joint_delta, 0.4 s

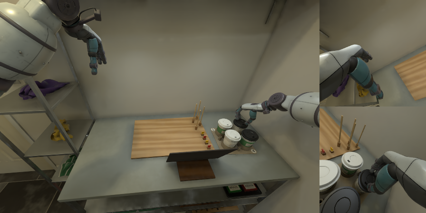R joints 95 69 -108 63 126 -35 -43, 736 -673 147, 2 0 -100, 95 32 2, 40, tips 22 28 153, 34 88 154, 9 89 154. L joints 91 39 -46 100 56 -103 43, 743 196 563, 0 0 -100, -100 0 0, 119, tips 22 14 152, 30 -130 154, 6 -130 154. Torso joints 550. Base. Camera 141 -11 746, 81 -10 -58, -12 -99 0

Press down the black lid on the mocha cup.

R472487513479518508478501t500500500i500500500m500500500 L496500499499500502500500 B500500500
